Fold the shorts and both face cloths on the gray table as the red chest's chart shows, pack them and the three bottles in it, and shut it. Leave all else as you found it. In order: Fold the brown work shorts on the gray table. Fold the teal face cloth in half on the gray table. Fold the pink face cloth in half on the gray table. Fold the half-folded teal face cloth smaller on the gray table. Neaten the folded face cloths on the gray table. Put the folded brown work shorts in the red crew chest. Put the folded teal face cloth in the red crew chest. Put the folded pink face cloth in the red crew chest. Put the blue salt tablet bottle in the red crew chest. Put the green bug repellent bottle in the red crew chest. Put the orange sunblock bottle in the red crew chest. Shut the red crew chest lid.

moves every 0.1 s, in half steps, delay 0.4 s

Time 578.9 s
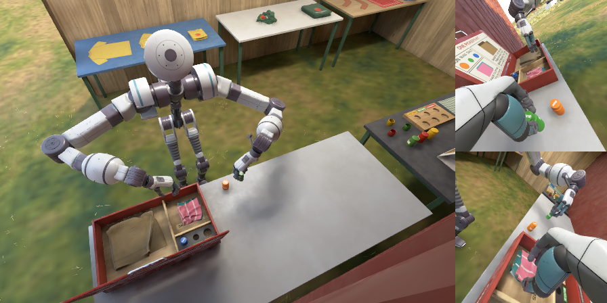C552 R417796408503599488593502538039t521529653i530588655m506588654e286735436 L519794439500600500579499562018t521461653i530423654m506421654e579770555

L447490432
L445492431
L445494431
L445496431
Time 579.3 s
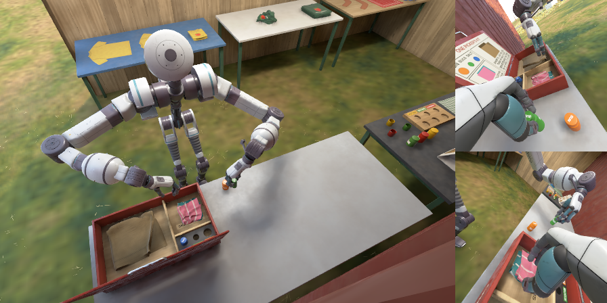C552 R417796408503599488593502538039t521529653i530588655m506588654e286735436 L508791425500600501579499562018t521461653i530423654m506421654e574774537

L446496430
L445500431
L447500432
L446504434
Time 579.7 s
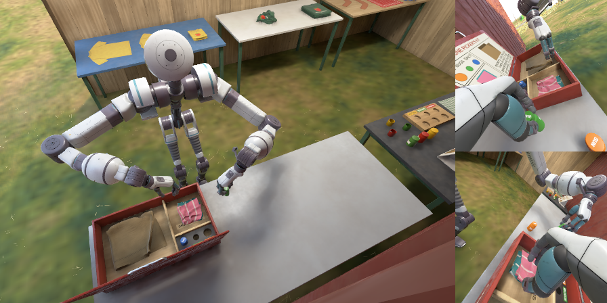C552 R417796408503599488593502538039t521529653i530588655m506588654e286735436 L496789409500600501579499562018t521461653i530423654m506421654e565776516

L448504433e460494438
L449508436
L452508435t502487497
L451512437
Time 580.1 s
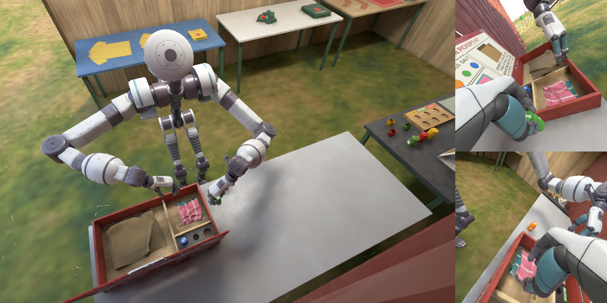C552 R417796408503599488593502538039t521529653i530588655m506588654e286735436 L486790397500600501579499562018t521461653i530423654m506421654e559777504

L452514440
L455518442
L458520444
L461524448
